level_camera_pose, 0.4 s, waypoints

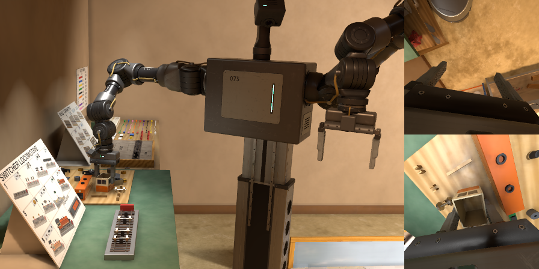R -374 551 1625, 0 100 0, -99 0 16, 53. L 362 256 981, 0 100 0, 89 0 -45, 110. Base. Camera 605, 1 21 98, 100 -4 0
R406638656500600500401500516053 L590564495500600500589500455110 B500500500

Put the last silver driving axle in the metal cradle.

R406639656500600500401500516064
